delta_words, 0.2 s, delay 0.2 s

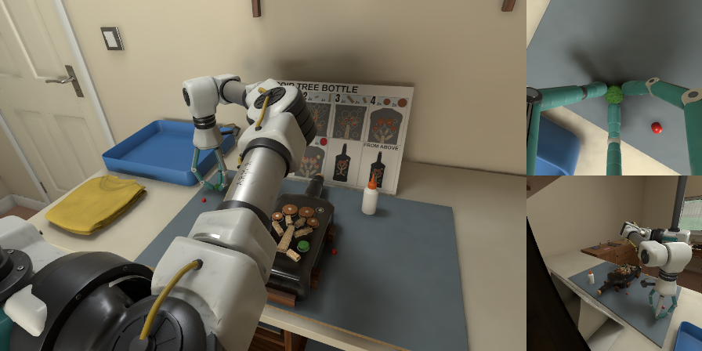R -183 556 796, 0 100 0, -29 0 -96, 19, tips 0 -16 199, 14 8 199, -13 7 199. Camera 576, -4 55 83, 100 7 0

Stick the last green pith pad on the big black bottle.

R right 10 up 30 near 20 close 15t500506499i493495498m506496498
